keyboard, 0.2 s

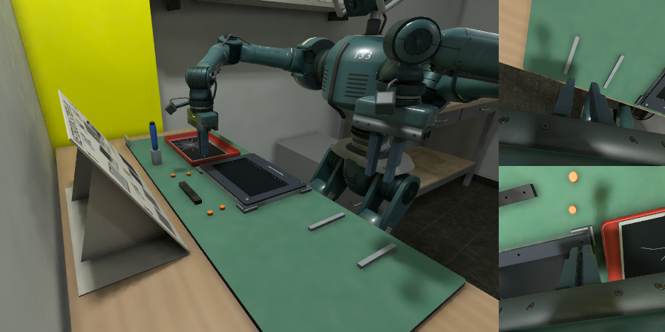R -131 314 803, 0 100 0, -54 0 84, 6. L 231 210 452, 0 100 0, -65 0 76, 22. Base. Camera 392, 1 41 91, 100 -2 0

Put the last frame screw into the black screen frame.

R> f14 x6
